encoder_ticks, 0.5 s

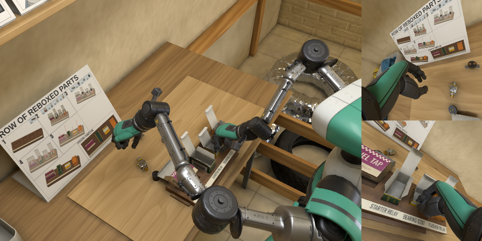R joints 123 28 -112 122 56 -77 111, 479 -9 917, 12 6 -99, 99 -13 11, 0, tips 15 40 124, 24 51 126, 6 54 125, -10 42 56, -22 41 51. L joints 119 35 -97 69 72 -79 59, 691 241 1051, 0 -1 -100, -91 -42 1, 16, tips 15 -31 125, 24 -62 125, 6 -62 125, -10 -40 66, -21 -39 60. Torso joints 199. Base. Camera 119 802 2009, 37 -57 -73, -83 -55 0
3443,2362,769,3442,2686,1176,3315,0,15,40,124,24,51,126,6,54,125,-10,42,56,-22,41,51,3397,2452,949,2830,2862,1148,2715,16,15,-31,125,24,-62,125,6,-62,125,-10,-40,66,-21,-39,60,199,0,0,2048

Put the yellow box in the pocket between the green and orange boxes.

3434,2360,763,3442,2673,1177,3322,0,16,50,120,22,44,123,5,50,123,-10,43,56,-22,42,51,3397,2452,949,2830,2862,1148,2715,16,15,-31,124,24,-62,125,6,-62,125,-10,-40,66,-21,-39,60,199,0,0,2048
